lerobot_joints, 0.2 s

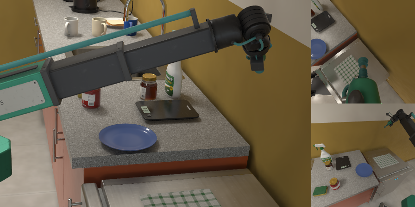R joints -32 110 161 190 33 -89 108, 708 533 388, -2 63 -78, 94 27 19, 40. Torso joints 658. Camera 1084 -751 831, -43 81 -40, 87 49 7
{"j1.pos": -31.8, "j2.pos": 110.4, "j3.pos": 161.0, "j4.pos": 189.8, "j5.pos": 33.2, "j6.pos": -88.6, "j7.pos": 108.0, "grip.pos": 100, "t1.pos": 657.9}

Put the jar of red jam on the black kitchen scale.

{"j1.pos": -32.8, "j2.pos": 110.7, "j3.pos": 154.7, "j4.pos": 183.5, "j5.pos": 30.4, "j6.pos": -86.3, "j7.pos": 107.2, "grip.pos": 100, "t1.pos": 657.9}
